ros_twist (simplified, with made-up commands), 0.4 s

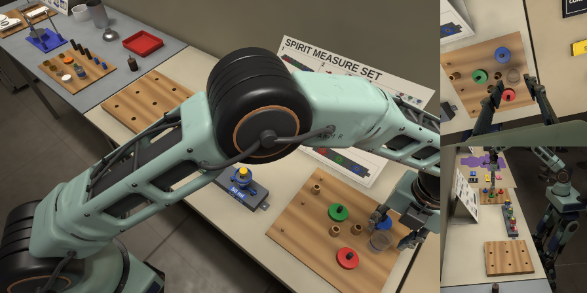R 456 -454 950, 0 -1 -100, -13 -99 1, 55. Base. Camera 72 -305 1587, 48 39 -78, 56 -83 -6

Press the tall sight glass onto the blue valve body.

twist: {linear: {x: 0.001, y: 0.000, z: -0.048}, angular: {x: 0.00, y: 0.00, z: 0.00}}
gripper: {position: 0.055}
cmd_vel: {linear: {x: 0.000, y: 0.000}, angular: {z: 0.000}}
